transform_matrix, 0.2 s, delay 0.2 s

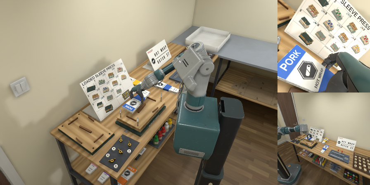R 398 -398 131, -1 0 -100, 92 -39 -1, 66, tips 15 5 125, 24 87 125, 7 86 125, -10 42 56, -22 41 51. Base. Camera 112 685 1062, 19 -77 -61, -97 -24 0
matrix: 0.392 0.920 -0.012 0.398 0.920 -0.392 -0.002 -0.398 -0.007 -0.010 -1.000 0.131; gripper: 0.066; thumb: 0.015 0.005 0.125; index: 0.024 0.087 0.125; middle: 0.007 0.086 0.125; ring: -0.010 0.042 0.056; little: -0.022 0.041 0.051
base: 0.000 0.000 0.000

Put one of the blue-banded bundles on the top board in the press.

matrix: 0.360 0.933 -0.004 0.404 0.933 -0.360 0.001 -0.390 -0.001 -0.004 -1.000 0.113; gripper: 0.051; thumb: 0.016 0.030 0.123; index: 0.023 0.073 0.124; middle: 0.006 0.075 0.123; ring: -0.011 0.042 0.056
